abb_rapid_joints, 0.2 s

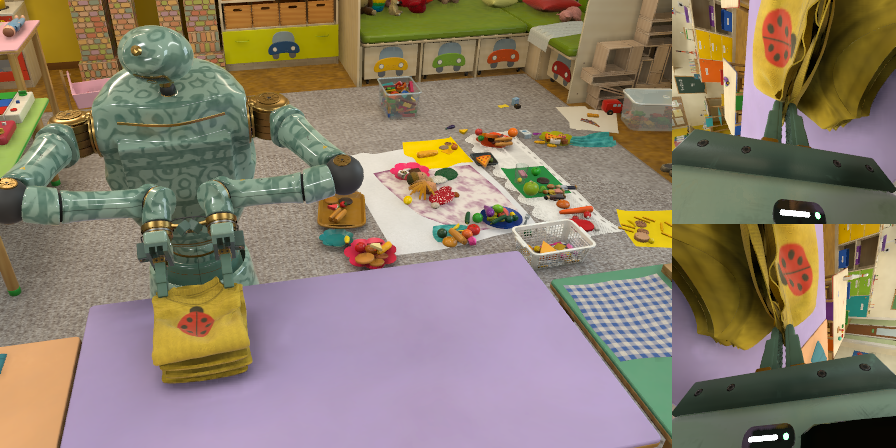R joints 109 21 -106 126 69 -115 57, 550 -50 854, 80 1 -60, 60 0 80, 6. L joints 100 30 -98 130 64 -118 50, 554 88 858, 81 0 -58, -58 -1 -81, 7. Torso joints 167. Base. Camera 1599 106 1683, -82 17 -55, 21 98 -1
T_ROB_R: MoveAbsJ [108.6,21.3,-105.6,125.7,68.9,-114.9,57.4], vmax, fine, tool0;
T_ROB_R: g_MoveTo 6.2;
T_ROB_L: MoveAbsJ [100.3,30.3,-97.8,129.7,64.2,-117.7,50.2], vmax, fine, tool0;
T_ROB_L: g_MoveTo 7.0;
Set_torso [167.0];
Set_base [0.0,0.0,0.0];

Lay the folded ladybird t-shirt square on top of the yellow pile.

T_ROB_R: MoveAbsJ [106.8,20.5,-107.9,126.6,65.6,-117.9,61.3], vmax, fine, tool0;
T_ROB_R: g_MoveTo 0.4;
T_ROB_L: MoveAbsJ [98.3,30.0,-99.7,130.5,60.4,-119.6,52.7], vmax, fine, tool0;
T_ROB_L: g_MoveTo 6.0;
Set_base [-0.1,-0.1,0.0];
